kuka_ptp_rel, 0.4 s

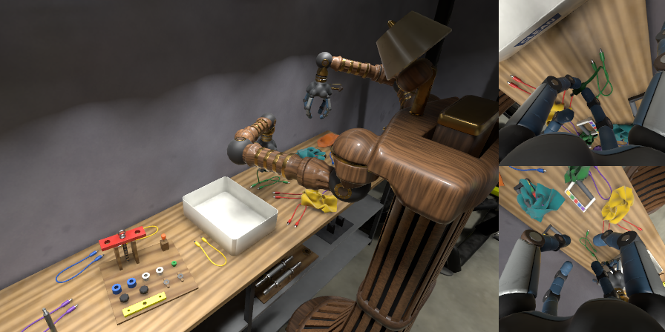R joints 63 99 -78 105 102 -99 -47, 644 -372 444, 0 0 -100, 0 100 0, 65, tips 0 -42 179, 42 0 179, 0 42 179, -42 0 179. L joints 12 82 -94 79 82 -84 -95, 720 -76 175, 0 0 -100, 96 29 0, 162, tips 0 147 155, 15 0 179, 0 -34 132, -12 0 177. Torso joints 398. Base. Camera -285 1081 1170, 58 -61 -54, -70 -72 5

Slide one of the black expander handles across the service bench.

R: PTP_REL {A1 0.00, A2 -0.05, A3 -0.05, A4 0.01, A5 -0.05, A6 0.04, A7 0.00}
R: GRIP(66.2)
L: PTP_REL {A1 2.87, A2 3.44, A3 2.36, A4 2.99, A5 3.13, A6 -3.00, A7 -2.23}
L: GRIP(162.0)
